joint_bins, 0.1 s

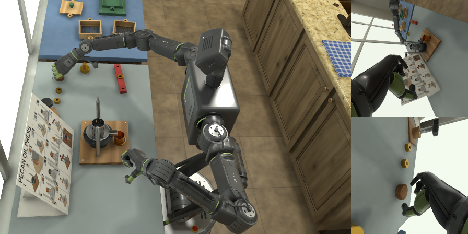R joints 67 48 -77 49 112 -30 -93, 686 -423 32, 54 -32 -78, 50 87 -1, 40, tips 15 9 117, 15 84 117, 6 44 74, -10 41 66, -21 39 59. L joints 89 99 -66 125 124 -60 -77, 373 315 293, 63 -1 -78, 0 100 -1, 33, tips 15 -14 109, 16 -81 110, 6 -43 74, -10 -40 66, -21 -39 60. Torso joints 449. Base. Camera 441 1003 1447, -18 -62 -77, -98 11 15

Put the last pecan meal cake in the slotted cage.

125 126 131 125 129 129 124 91 128 129 127 128 127 126 128 128 128 128 128 128 128 128 128 128 128 128 128 128 128 128 89 128 128 128 128 128 128 128 128 128 128 128 128 128 128 128 128 128 128 128
